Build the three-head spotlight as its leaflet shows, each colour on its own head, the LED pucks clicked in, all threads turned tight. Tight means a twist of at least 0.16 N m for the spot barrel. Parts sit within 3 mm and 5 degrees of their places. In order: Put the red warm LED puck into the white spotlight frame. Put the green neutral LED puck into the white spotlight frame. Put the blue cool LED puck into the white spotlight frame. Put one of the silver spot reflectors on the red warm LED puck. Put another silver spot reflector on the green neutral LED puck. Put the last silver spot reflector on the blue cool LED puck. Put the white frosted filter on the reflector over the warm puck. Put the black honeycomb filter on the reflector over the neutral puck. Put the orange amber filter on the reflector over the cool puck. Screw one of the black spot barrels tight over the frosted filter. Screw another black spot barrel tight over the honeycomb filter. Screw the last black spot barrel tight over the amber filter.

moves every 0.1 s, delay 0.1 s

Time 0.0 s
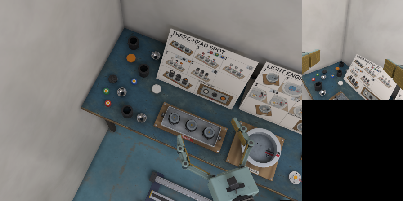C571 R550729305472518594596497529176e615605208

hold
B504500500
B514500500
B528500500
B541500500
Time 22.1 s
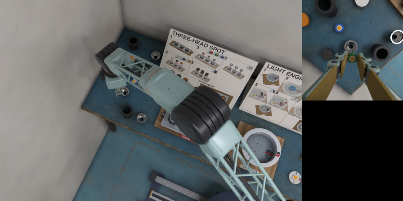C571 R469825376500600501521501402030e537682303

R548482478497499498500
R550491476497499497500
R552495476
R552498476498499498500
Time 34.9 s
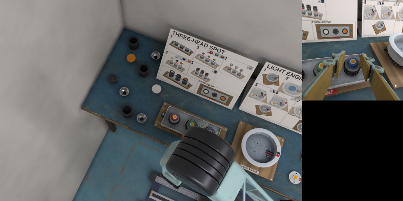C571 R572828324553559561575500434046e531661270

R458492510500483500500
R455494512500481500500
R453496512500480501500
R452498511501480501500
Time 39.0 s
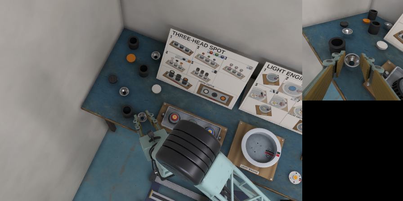C571 R496836344471559576593500536046e526670276

R538468499500514500500
R546475499501517499500
R550482499501519499500
R551486499501521498500
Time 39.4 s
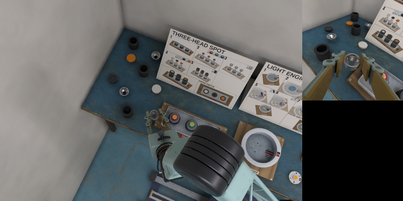C571 R512824343484559579598502518046e535658270

R549491499501520498500
R542495498501518498500
R530500499501513498500
R518505499500509498500
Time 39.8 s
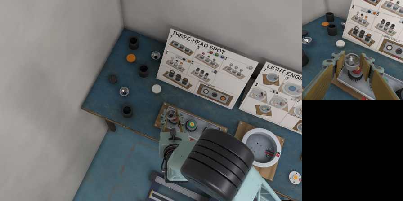C571 R531821342504559581600502494046e538653267

R508505500
hold
R500500500
hold
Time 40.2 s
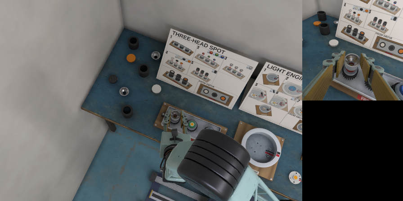C571 R534822342509559580599500489046e537655267

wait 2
R500506501
R500511501
R500513501
R500511500501500500514
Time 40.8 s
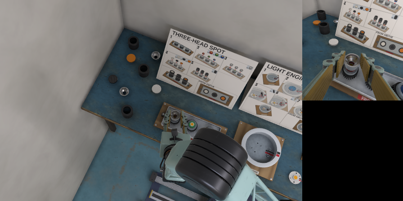C571 R534824342509559580599500489046e535657269

R500507500
hold
hold
hold
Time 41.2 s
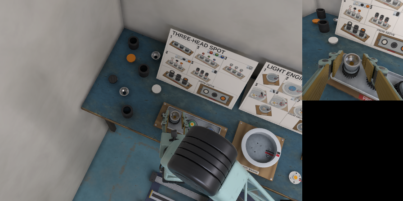C571 R534827342509558581599500489060e532660270

hold
R499492501
R496483502499500500509
R489477506
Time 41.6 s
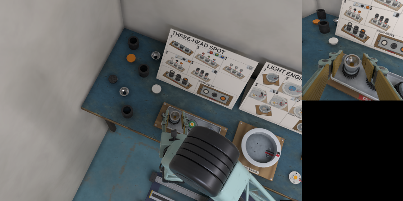C571 R534825343509558581599500489060e533659270

R479479512500499500500
R467488519
R458498524500498500500
R454507526
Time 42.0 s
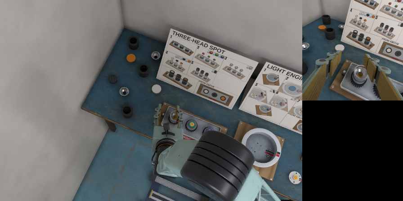C571 R524818349509559580599500489069e538653266

R454511526501498501500
R453512526501497501500
R453512526
R454512526501497501500
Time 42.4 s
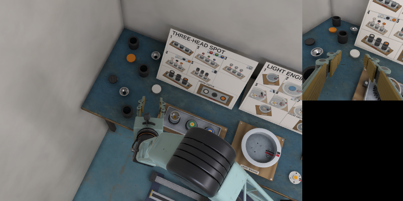C571 R505823360508559580600499490069e531661270

R453512526502496502500
R454513526
R455513525501496502500
R457515523
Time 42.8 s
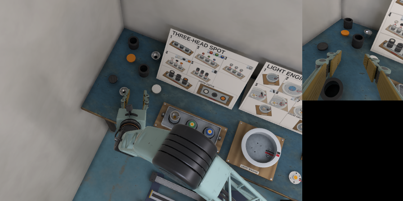C571 R486828371507558581600499492069e524671274

R463516520
R474515514501497501500
R486512508
R495507503
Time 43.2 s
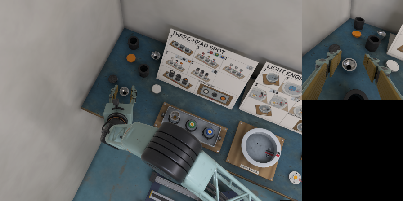C571 R473834379506559581600499494069e517681278

hold
hold
hold
R499507500
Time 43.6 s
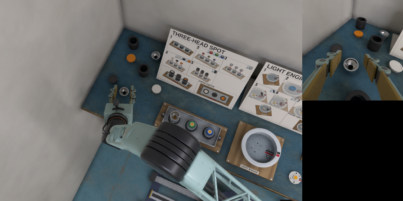C571 R472835379504558581600500495069e516683279

R499513499
R499515499
R500511499
R500506500
